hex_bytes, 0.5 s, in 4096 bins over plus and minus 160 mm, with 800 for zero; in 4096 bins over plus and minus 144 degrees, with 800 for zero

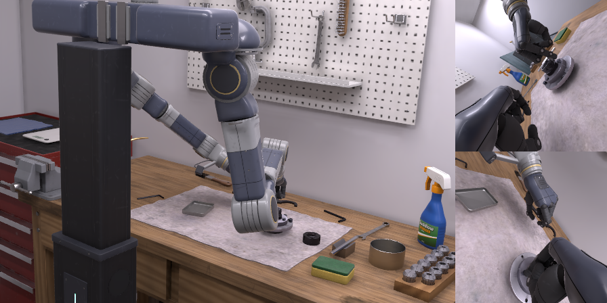R 137 605 1623, 0 100 -1, 9 1 100, 0, tips 21 44 80, 17 49 125, 6 43 74, -10 40 66, -22 39 60. L 125 621 1789, 51 86 -1, -67 41 62, 8, tips 17 -31 106, 18 -64 107, 7 -44 74, -10 -40 66, -21 -39 59. Base. Camera 677, 1 26 97, 100 -4 0

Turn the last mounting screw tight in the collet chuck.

7C582A8058028014B2FFF8008008008008008008008008008008008008008008007FD7F8808800800800E98800800800800800800800800800800800800800800800800800800
